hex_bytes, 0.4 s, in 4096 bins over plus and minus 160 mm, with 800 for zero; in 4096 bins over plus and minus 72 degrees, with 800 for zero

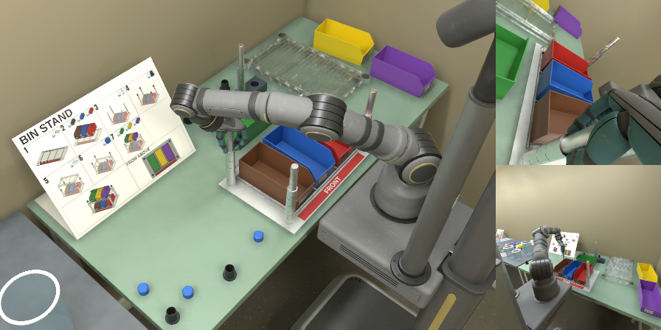R -32 992 962, 1 100 1, 97 -1 26, 14, tips 0 18 103, 15 44 104, 3 46 105. Base. Camera 1146, 1 74 67, 100 -1 0

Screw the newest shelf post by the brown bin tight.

7FD80070880880156C7C688678E80D8128E78088018C27FF800800800
